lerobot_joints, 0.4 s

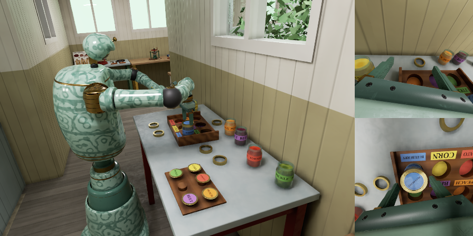R joints 95 22 -95 86 -122 101 27, 513 -84 127, 1 1 -100, -11 99 1, 78. L joints 86 46 -104 108 11 -53 -71, 618 155 160, 90 -27 -34, -29 -96 0, 100. Torso joints 355. Base. Camera 130 -1220 662, 25 88 -40, 95 -30 -6
{"right_j1.pos": 94.7, "right_j2.pos": 21.8, "right_j3.pos": -94.9, "right_j4.pos": 85.6, "right_j5.pos": -122.4, "right_j6.pos": 101.0, "right_j7.pos": 26.7, "right_grip.pos": 71, "left_j1.pos": 85.6, "left_j2.pos": 46.2, "left_j3.pos": -103.6, "left_j4.pos": 108.1, "left_j5.pos": 11.0, "left_j6.pos": -53.0, "left_j7.pos": -70.9, "left_grip.pos": 91, "t1.pos": 354.6, "forward.pos": 0.0, "left.pos": 0.0, "turn_left.pos": 0.0}

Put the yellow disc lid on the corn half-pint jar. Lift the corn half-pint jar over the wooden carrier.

{"right_j1.pos": 98.4, "right_j2.pos": 31.4, "right_j3.pos": -96.1, "right_j4.pos": 94.4, "right_j5.pos": -120.1, "right_j6.pos": 101.5, "right_j7.pos": 14.3, "right_grip.pos": 71, "left_j1.pos": 84.6, "left_j2.pos": 49.3, "left_j3.pos": -104.2, "left_j4.pos": 98.3, "left_j5.pos": 8.7, "left_j6.pos": -49.0, "left_j7.pos": -67.8, "left_grip.pos": 91, "t1.pos": 354.8, "forward.pos": 0.0, "left.pos": 0.1, "turn_left.pos": 0.0}
